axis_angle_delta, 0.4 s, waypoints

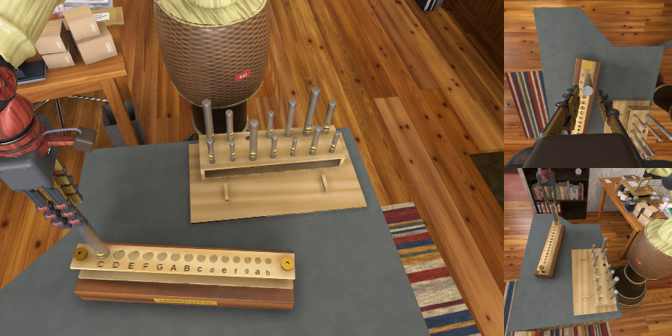R 601 -573 323, 0 0 -100, -93 37 0, 36. Camera 1012 -478 860, -49 32 -81, 52 85 2

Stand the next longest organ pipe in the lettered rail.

position: -1.6 9.4 2.9; rotation: -0.12 -0.19 0.98 0.8
